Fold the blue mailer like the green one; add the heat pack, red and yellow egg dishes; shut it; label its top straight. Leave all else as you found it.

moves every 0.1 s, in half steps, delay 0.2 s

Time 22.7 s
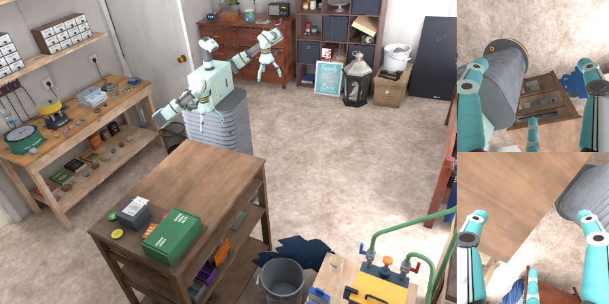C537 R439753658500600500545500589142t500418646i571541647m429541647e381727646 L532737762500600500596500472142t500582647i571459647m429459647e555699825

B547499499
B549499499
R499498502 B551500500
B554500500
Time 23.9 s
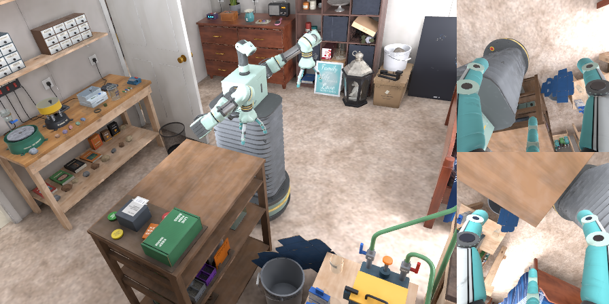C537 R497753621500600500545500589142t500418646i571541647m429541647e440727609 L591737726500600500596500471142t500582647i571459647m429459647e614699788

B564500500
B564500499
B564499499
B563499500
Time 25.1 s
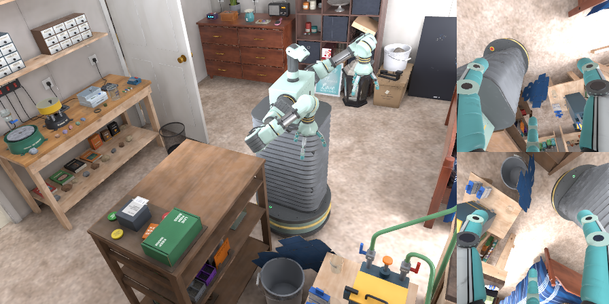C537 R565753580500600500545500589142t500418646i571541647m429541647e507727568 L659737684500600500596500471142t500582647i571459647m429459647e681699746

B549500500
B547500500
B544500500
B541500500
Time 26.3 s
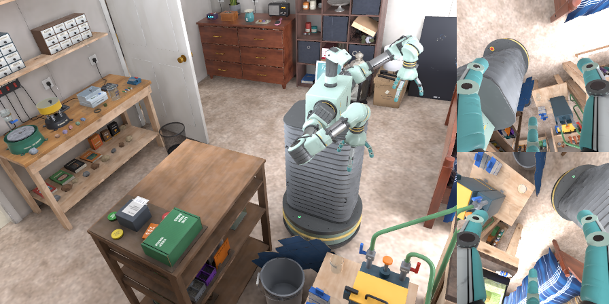C537 R608753553500600500545500589142t500418646i571541647m429541647e548728542 L702738657500600500596500471142t500582647i571459647m429459647e723698721

B509500500
B506500500
hold
hold
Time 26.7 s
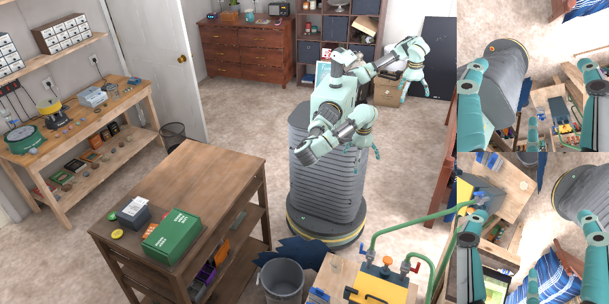C537 R612753550500600500545500589142t500418646i571541647m429541647e552728540 L706737654500600500596500471142t500582647i571459647m429459647e727698718

hold
R496526500501498503500t500506500i496498500m504498500
R492556499504494506500t500513500i490494500m510494500
R487592500507490511500t500512500i490494500m510494500
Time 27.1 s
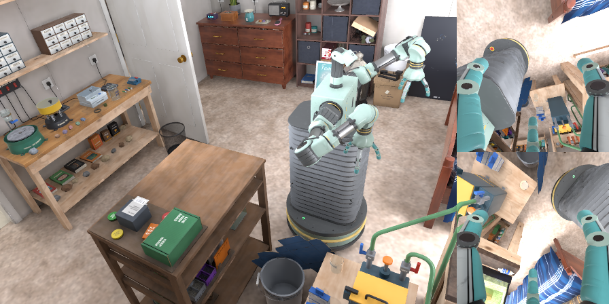C537 R612753550500600500545500589142t500418646i571541647m429541647e552728540 L706737654500600500596500471142t500582647i571459647m429459647e727698718

R484610498507488511500t500510500i491495500m509495500
R482622498508488514500t500506500i491495500m509495500
R482624498508488514500t500505500i491495500m509495500
R484624498509488512500t500505500i491495500m509495500
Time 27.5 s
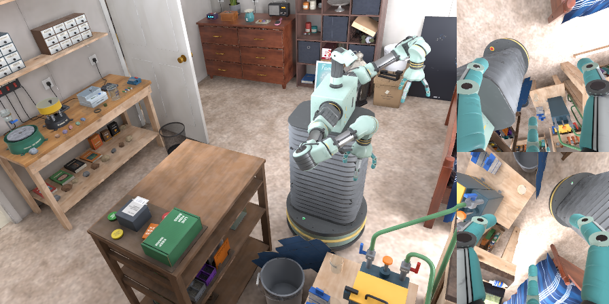C537 R610771549493600504539499592120t500432647i559534647m441534647e548737540 L706738654500600500596500471142t500582647i571459647m429459647e727699718

R484624498509488512500t500506500i491495500m509495500
R482624498509488512500t500507500i491495500m509495500
R482624498509488512500t500508500i491494500m509494500
R482624498509488512500t500508500i490494500m510494500
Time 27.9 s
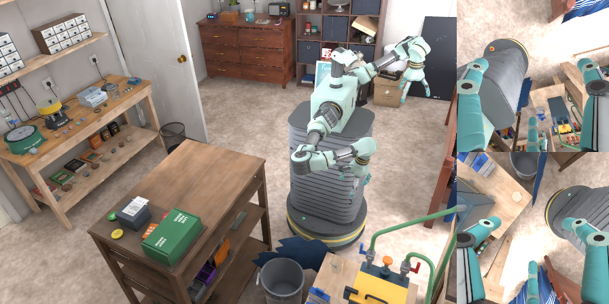C537 R606795548483598509532497595099t500439647i548528647m452528647e546742541 L706737654500600500596500471142t500582647i571459647m429459647e727699718

R484624498509488510500t500508500i490494500m510494500
R484624496509488510500t500508500i491495500m509495500
R484624496511488510500t500508500i495497500m505497500e556516476 Le500500500
R484624498511488510500t500511500i497498500m503498500
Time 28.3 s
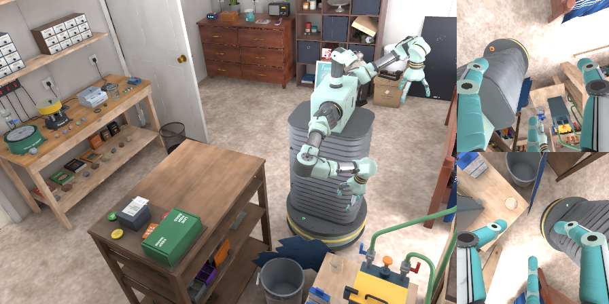C537 R603817548476596513526493596078t500448647i539522647m461522647e549742540 L706737654500600500596500471142t500582647i571459647m429459647e727699718

R484624498511488510500t500503500i495497499m505497499
R482624498509488510500t500510498i485492496m515492496
R482624496511488510500t500502499i499500499m501500499
R482622498511490510500t500509498i494497498m506497498
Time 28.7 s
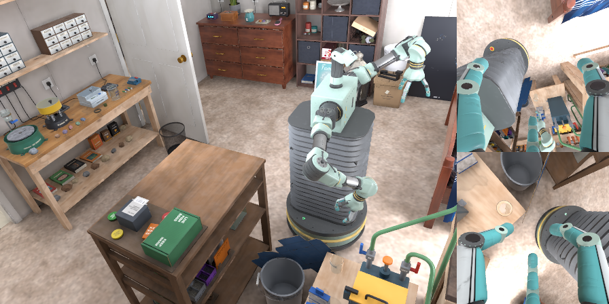C537 R599844547466592519518487597060t500458647i531518647m469518647e565748534 L706737654500600500596500471142t500582647i571459647m429459647e726698718

R481616499510490508500t500500501i508504502m492504502
R477606504507492505500t500500501
R476594508505494504500
R472580513
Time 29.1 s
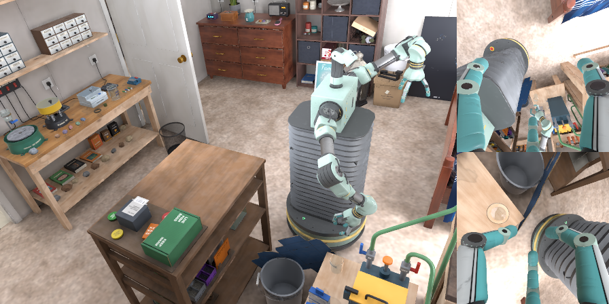C537 R596867546458588523513480597052t500464646i528516646m472516646e578761533 L706738654500600500596500471142t500582647i571459647m429459647e726698718

R471570515502498501500i501501500m499501500
R468564518
R470562519
R467562520498500499500
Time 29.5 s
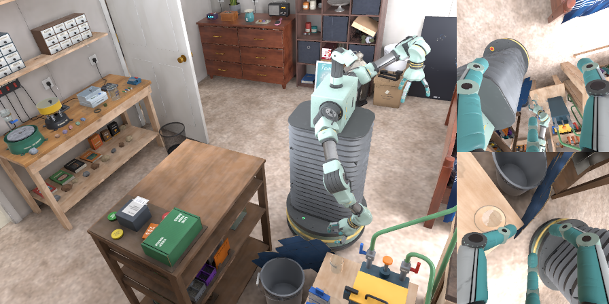C537 R590883549456587525511478597059t500462647i533519647m467519647e582771536 L706737654500600500596500471142t500582647i571459647m429459647e726698718

R468560518e513544517
R472552517
R478540513
R486522508
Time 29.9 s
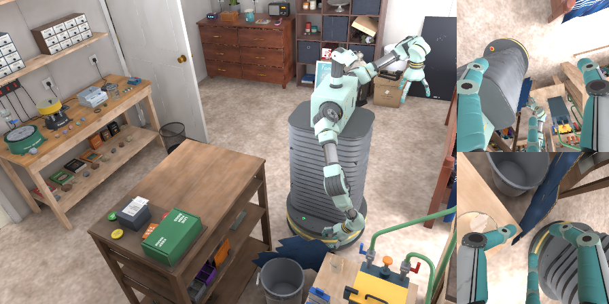C537 R584896552456587524511478597060t500462647i533519647m467519647e584780539 L706737654500600500596500471142t500582647i571459647m429459647e726698718

hold
R499498502
hold
hold
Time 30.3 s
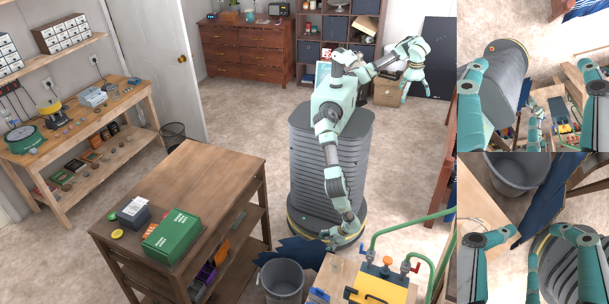C537 R582900553457587524511478597060t500462647i533519647m467519647e584782540 L706737654500600500596500471142t500582647i571459647m429459647e726698718

R495498507t500505500i495497500m505497500
R493500512500498500500
R489504519497498501500t500505500
R488508521497496501500t500505500i495497500m505497500
R484518520t500505500i495497500m505497500
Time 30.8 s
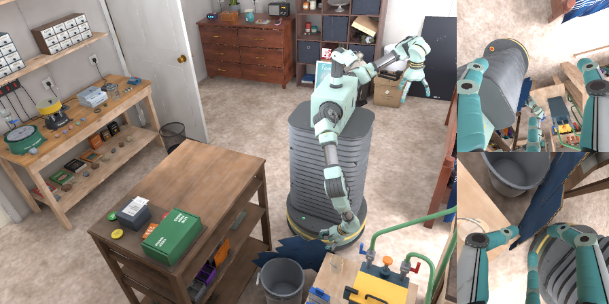C537 R581900555456587524510479597050t500467647i529516647m471516647e584783541 L706737654500600500596500471142t500582647i571459647m429459647e726698718

R482526515t500505500i495497500m505497500
R481534512t500505500i495497500m505497500
R479534509t500505500i495497500m505497500
R481534510t500505500i495497500m505497500
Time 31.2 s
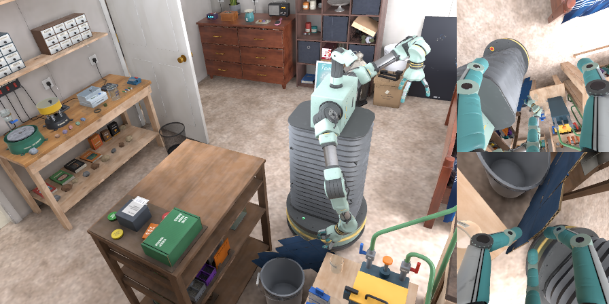C537 R578905558456587523509479597039t500472647i524514647m476514647e584785542 L706737654500600500596500471142t500582647i571459647m429459647e726698718

R482530508t500505500i495497500m505497500
R487520506t500505500i495497500m505497500
Rt500505500i495497500m505497500
Rt500505500i495497500m505497500
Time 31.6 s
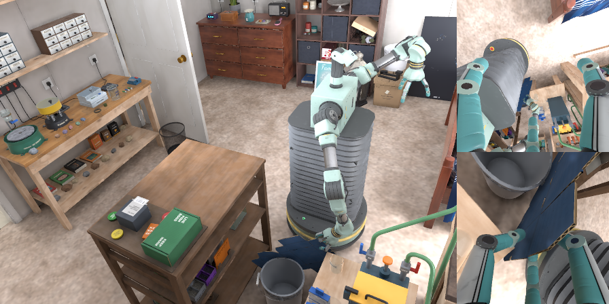C537 R574912559455587523509479597025t500479647i517510647m482510647e584792546 L706737654500600500596500471142t500582647i571459647m429459647e726698718

R500498500t500505500i495497500m505497500
Rt500505500i495497500m505497500
R501498498t500505500i495497499m505497499
Rt500505500i495497499m505497499
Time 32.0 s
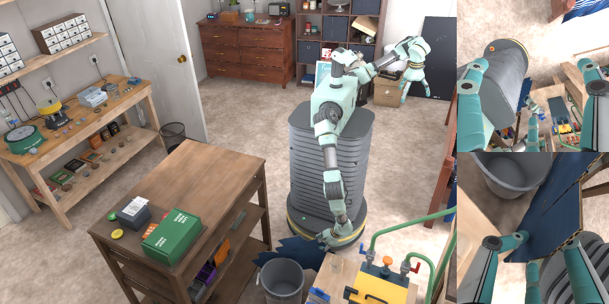C537 R574912559456587523509479597012t500486647i512507647m488507647e584792546 L706737654500600500596500471142t500582647i571459647m429459647e726698718

Rt500505500i495497500m505497500
R498496499t500500499m502499500
Ri495497500m500500499
R498498499t500510495i489493493m511493493
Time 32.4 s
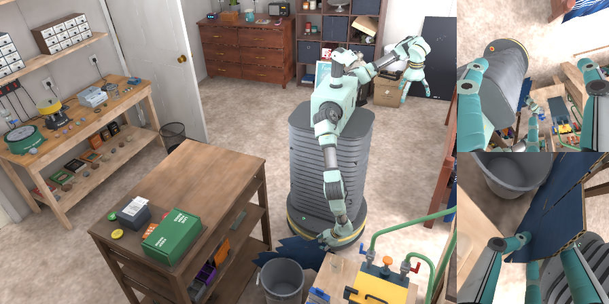C537 R574912559456587523509479597004t500489647i508505648m492505648e584792546 L706737654500600500596500471142t500582647i571459647m429459647e726698718

Rt500520490i481488484m521488485
R500498500t500526485i474484476m528484477
hold
Rt500522486
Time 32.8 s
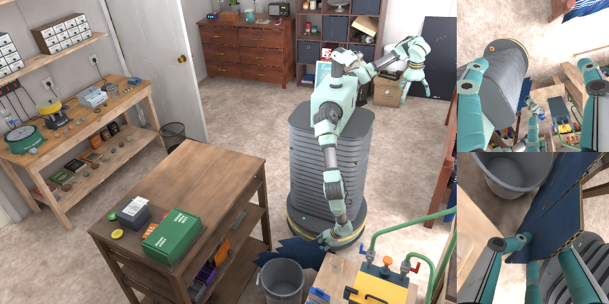C537 R574912558456587523509479597000t500491646i505504646m494504646e584793546 L706737654500600500596500471142t500582647i571459647m429459647e726698718

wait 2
R511482506498500495500
R521468512495502490500
R534452517493502485500
R543446522494502483500
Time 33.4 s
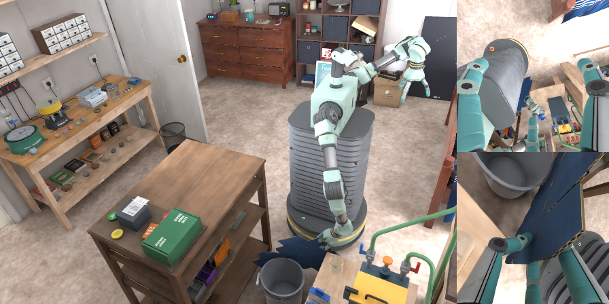C537 R576910559458588521509480598000t500491646i505504646m495504645e583790545 L706737654500600500596500471142t500582647i571459647m429459647e726698718

R552442521492502480500
R557444519492502480500
R558446517492502480500
R558448515492502480500
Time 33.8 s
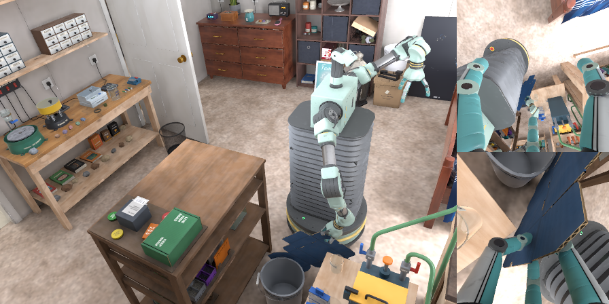C537 R586900562470594517508484598000t500491646i505504646m495504645e579780540 L706737654500600500596500471142t500582647i571459647m429459647e726698718

R557448514492502480500
R559448513492502480500e491470490
R559448513492502482500
R560448511494502483500
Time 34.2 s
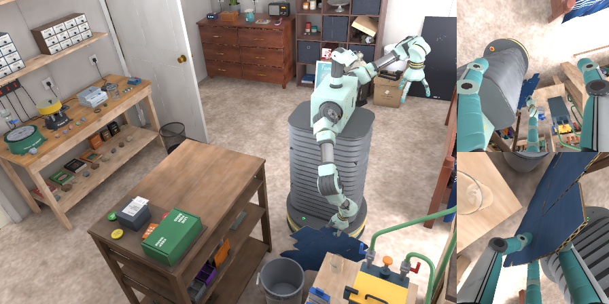C537 R596892564481597513507488599000t500491646i505504646m495504645e576775538 L706737654500600500596500471142t500582647i571459647m429459647e726698718

R562452512494502483500
R564456511492502482500
R566458512492502482500 L501500509
R567458510492502480500 L504502518498498499500
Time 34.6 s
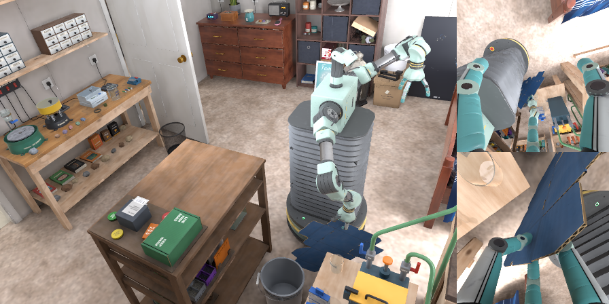C537 R609882566494600508507493599000t500491646i505504646m495504645e574771537 L706738654500600500596500471142t500582647i571459647m429459647e727698718

R569462510492502480500 L514512548497494497500
R569464510492502480500e520500497 L525520577496488494500
R572468514492502482500 L531526596496486494500
R571466511492502482500 L534528600496486494500
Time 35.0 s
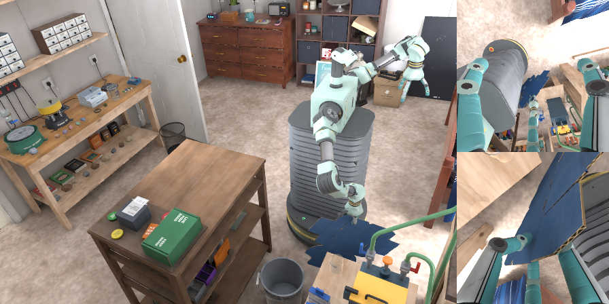C537 R623876568507600503508497600000t500491646i505504646m495504645e576770536 L709740661502600499597498475142t500582647i571459647m429459647e727701727

R568456506495500485500 L532528599496486494500
R562440499495498490500 L531528596496486494500
R559424496498494495500 L531528596496484494500
R555414495499492497500e529456485 L532528597496486494500
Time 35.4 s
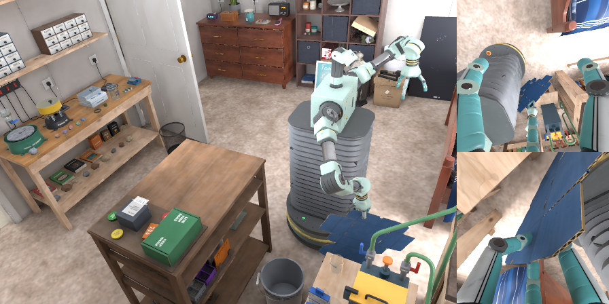C537 R636868569517599499508500600000t500491646i505504646m495504645e580769535 L715745679506600496599494484142t500582647i571459647m429459647e724708747

R556408493501492498500 L532528599496486494500
R556408493500492500500 L532528599496486494500
R553408494500490500500 L530528598496486494500
R554408492500490500500 L531528596496486494500
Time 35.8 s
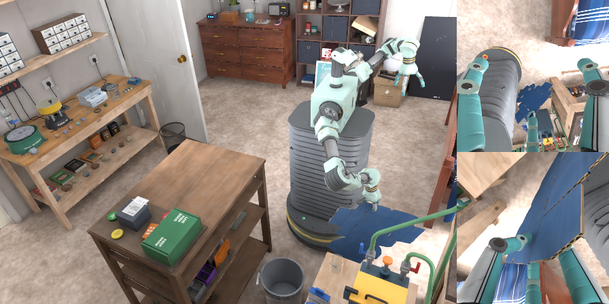C537 R647851567518598499503500600000t500491646i505504646m495504645e585761533 L722751698509599493599490494142t500582647i571459647m429459647e717718767

R552408491500490500500 L530526592496486494500
R551406493500490500500 L527524584496486494500
R545402493500486500500e532444495 L518516556
R540398496498482499500
